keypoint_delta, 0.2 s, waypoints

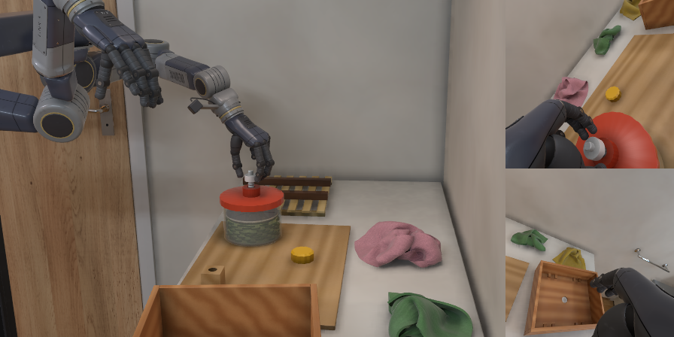R -208 194 1098, 0 100 0, 85 0 -53, 96, tips 15 -12 123, 21 106 124, 4 106 125, -13 107 122, -28 104 102. L -23 473 1561, -1 100 1, -82 -1 57, 40, tips 15 -19 125, 24 -74 126, 6 -74 125, -10 -41 66, -22 -39 59. Base. Camera 639, -1 28 96, 100 3 0

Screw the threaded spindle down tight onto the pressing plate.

R500500500500501499500501499 L500500500496500480504500520t500499499i500500500m500500500r500500500l500500500 B500500500
